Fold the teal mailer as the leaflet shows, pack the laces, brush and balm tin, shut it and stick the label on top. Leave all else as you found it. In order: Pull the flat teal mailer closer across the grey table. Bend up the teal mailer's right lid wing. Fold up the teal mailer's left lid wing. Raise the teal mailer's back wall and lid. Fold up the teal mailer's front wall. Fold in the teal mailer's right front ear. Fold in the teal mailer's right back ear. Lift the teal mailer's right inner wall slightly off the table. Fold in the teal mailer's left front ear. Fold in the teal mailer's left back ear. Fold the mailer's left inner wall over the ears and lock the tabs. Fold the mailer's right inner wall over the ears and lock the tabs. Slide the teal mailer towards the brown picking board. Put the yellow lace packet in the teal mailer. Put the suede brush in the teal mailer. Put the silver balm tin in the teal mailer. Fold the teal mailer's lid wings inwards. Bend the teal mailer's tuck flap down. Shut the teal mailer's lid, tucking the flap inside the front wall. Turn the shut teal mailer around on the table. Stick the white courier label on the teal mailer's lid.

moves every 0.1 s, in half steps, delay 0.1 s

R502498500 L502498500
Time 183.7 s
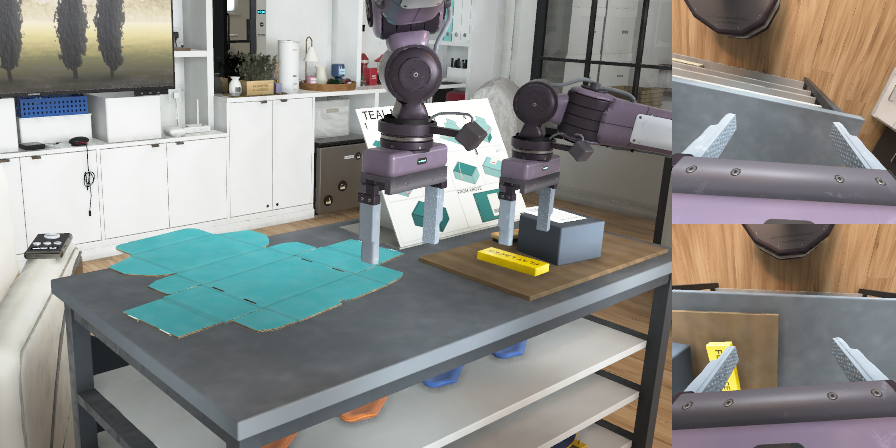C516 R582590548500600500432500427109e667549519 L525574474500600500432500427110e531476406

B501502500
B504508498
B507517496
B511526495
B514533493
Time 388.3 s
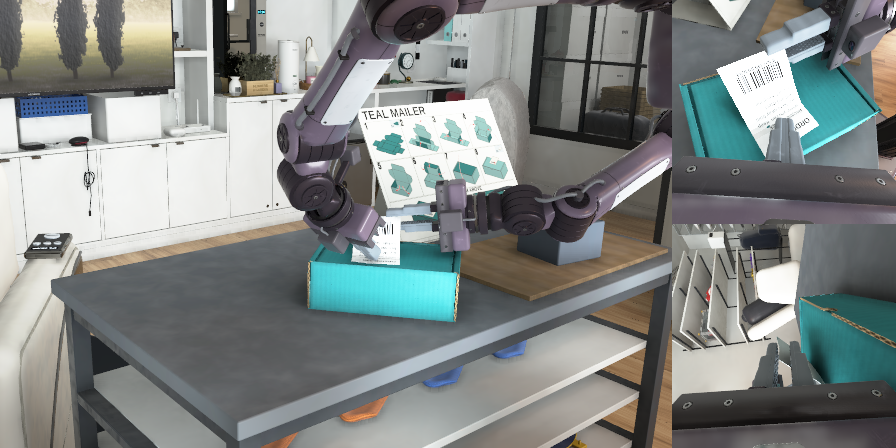C516 R526586555403514517514599498012e658550576 L520596537549566557576500435000e521496449

R577484488 L503506495
R565476488 L502496498
R553472491 L503484504
R549468492e531490522 L505478525
R549470492 L511486541
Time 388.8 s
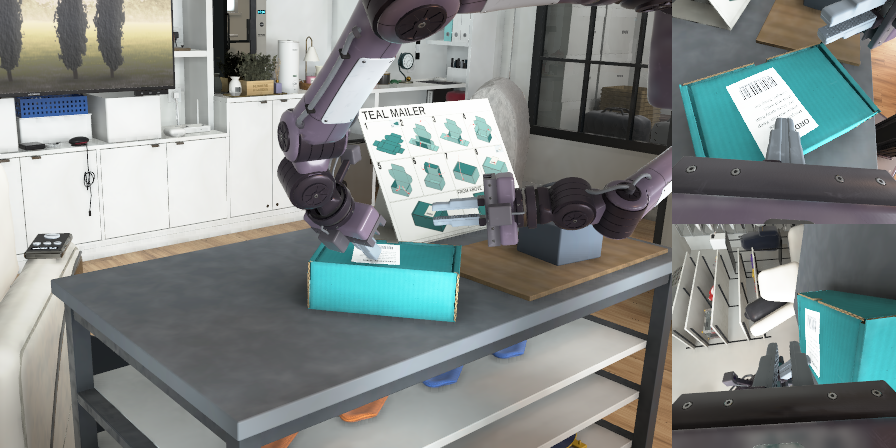C516 R546581551403515517514599498012e672550582 L521595538549567557576499435000e521496449

R532480495 L509508533
L505524515
L503520504
L502504500
L504494497
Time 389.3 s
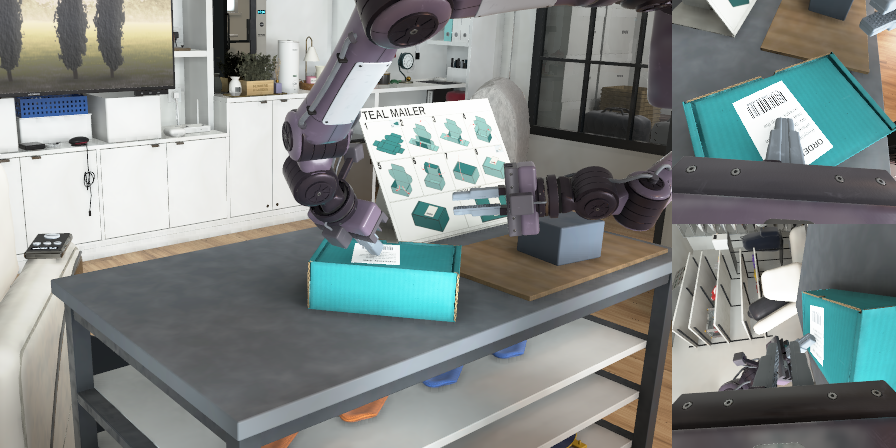C516 R552577550403514517514599498012e676549584 L522596544549566557576500435000e520498454

L503482504
R504498501 L508478527
L511486541
L509508533
L505526513e496510529
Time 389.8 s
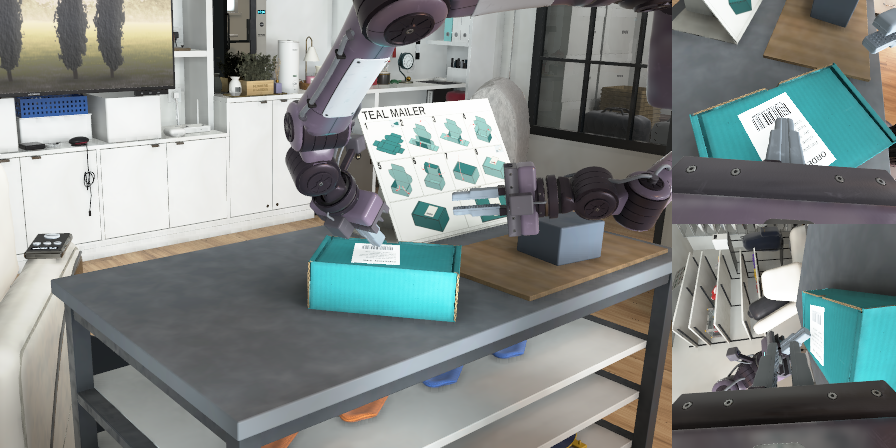C516 R552577550403514517514599498012e676549584 L523593549549567557576499435000e520497456

L504520501
L502502500
L504492499
L503480505
L505478525
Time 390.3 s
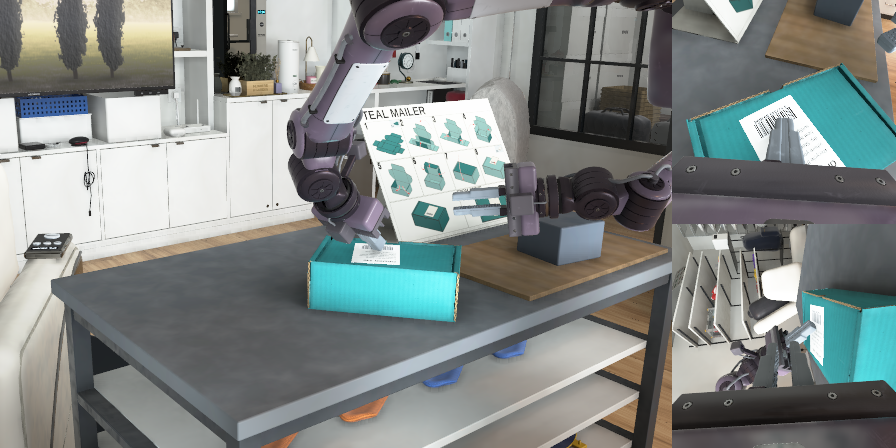C516 R552577550403514517514599498012e676549584 L523596551549567557576499435000e519498459

L511488541
L509508533
L505524515
L502518502
L504500499
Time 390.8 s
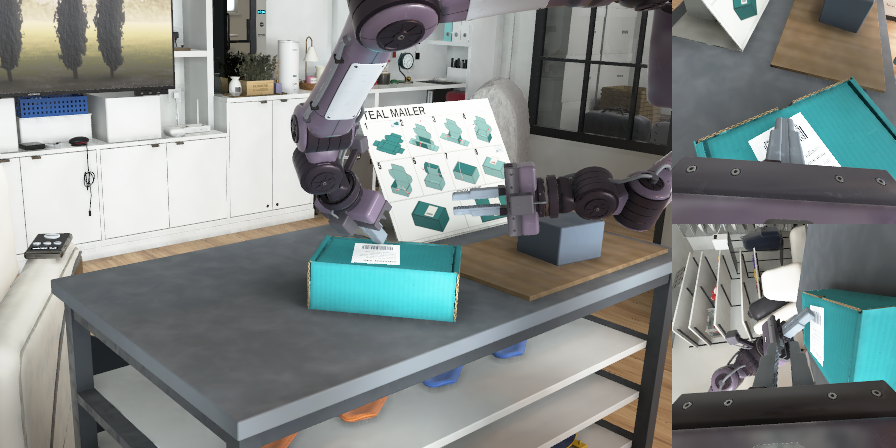C516 R552577550403514517514599498012e676549584 L524595558549567556576499435000e519499464

L504474497
L502448500
L502458500
hold
L504498499
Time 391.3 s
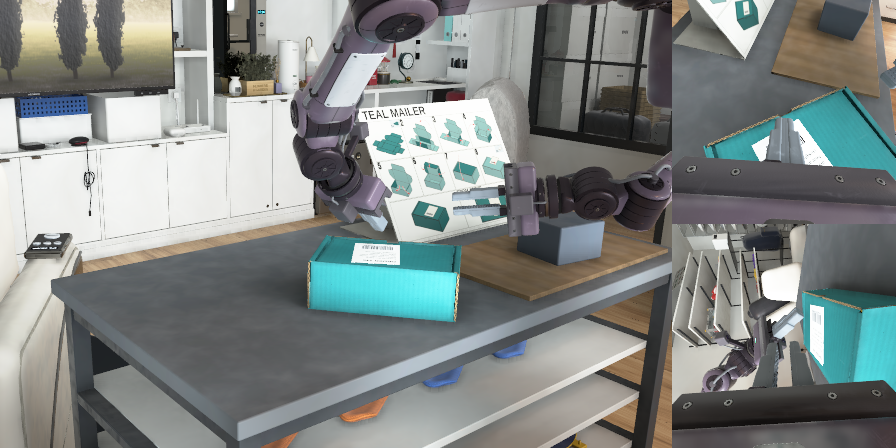C516 R552577550403514517514599498012e676549584 L524589558548567557576500435000e519496461

hold
hold
hold
L504496501
L502496502
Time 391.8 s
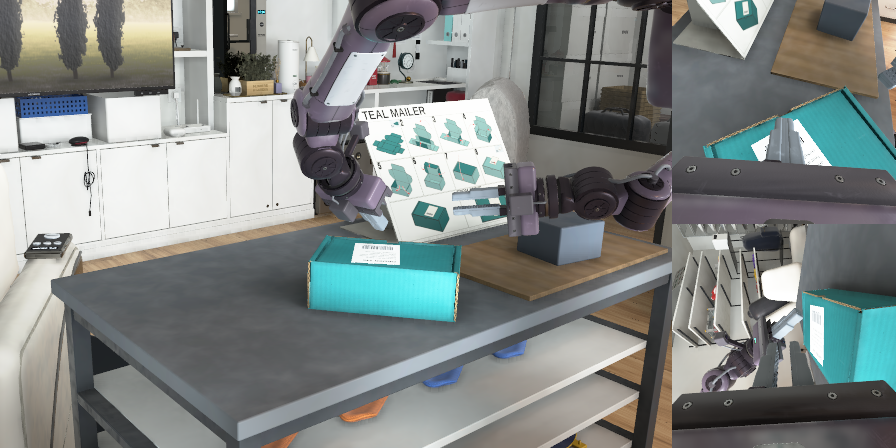C516 R552577550403514517514599498012e676549584 L524589558548567557576499435000e519496461

L502498502
hold
hold
hold
R507488505500500500540 L490464490500500500540
R514478509500500500540 L477432478500500500540
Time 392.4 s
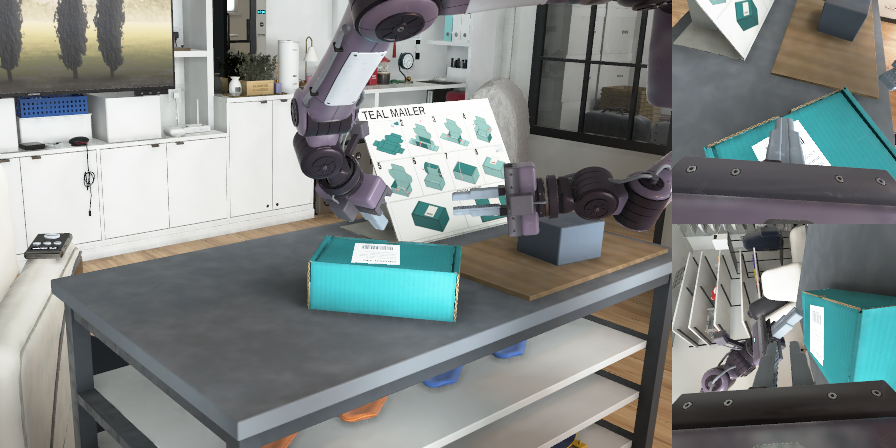C516 R552577550403514517514599498012e676549584 L524589558549567556576499435000e519496461

R516476509500500502540 L462430467500500502540
R516476509500500502540 L454444456500500500540
R515476511500500500540 L445456452500500500540
R515476511500500500540 L441466451500500500540
R515478511500500500530 L440468449500502500528
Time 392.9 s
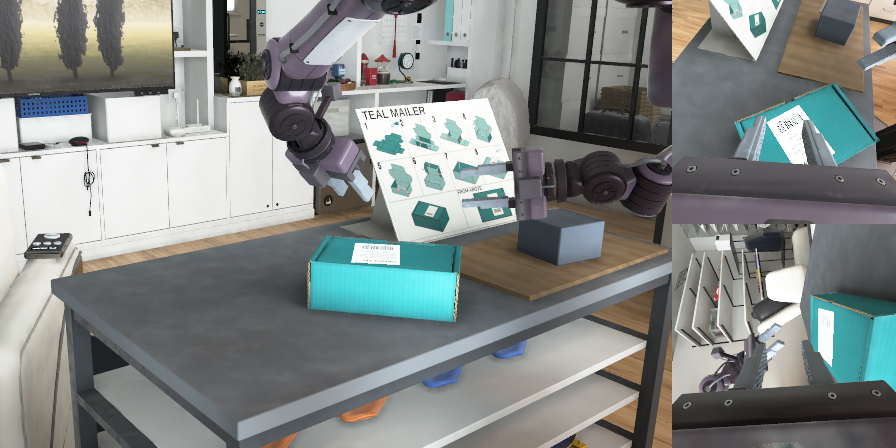C516 R556571553403514517514599498047e680547588 L511573548548567557576500436049e520489452

R514478509 L445468452
R511486506 L470478472500500500500
L494492489
R504498501
hold
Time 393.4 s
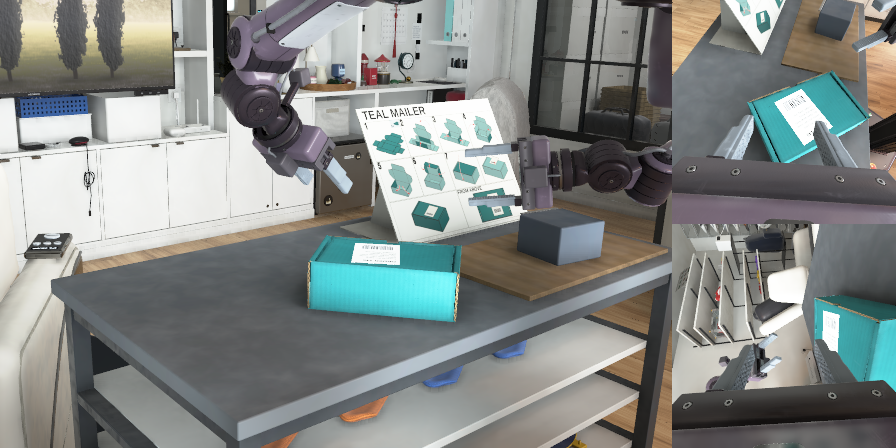C516 R558567555403514517514599498070e683545590 L501568539548567557576500435070e520487450

hold
hold
hold
hold
hold
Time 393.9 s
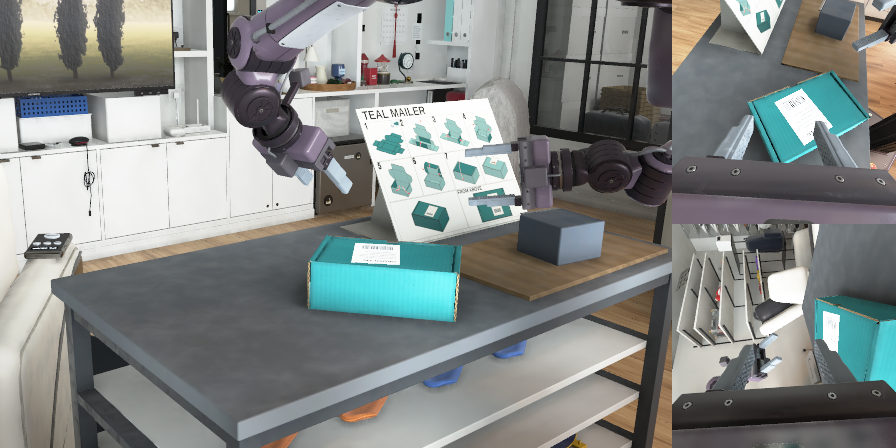C516 R558567555403514517514599498070e683545590 L501568539548567557576500435070e520487450

hold
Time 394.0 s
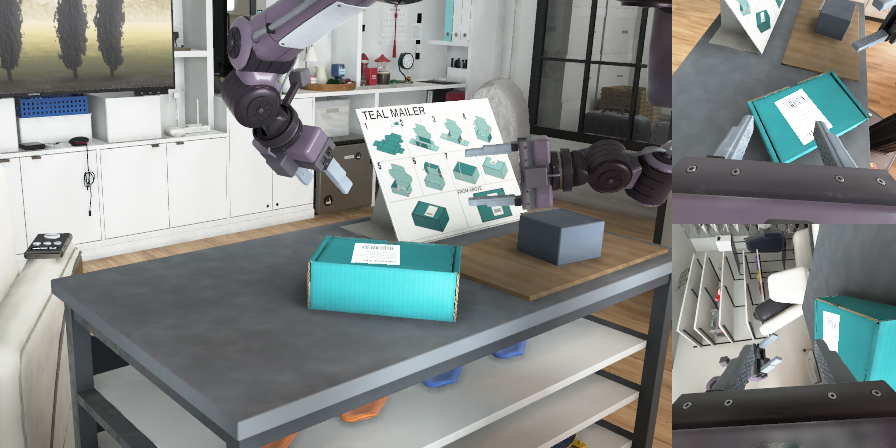C516 R558567555403514517514599498070e683545590 L501568539548567557576500435070e520487450

hold
hold
R502498500
done
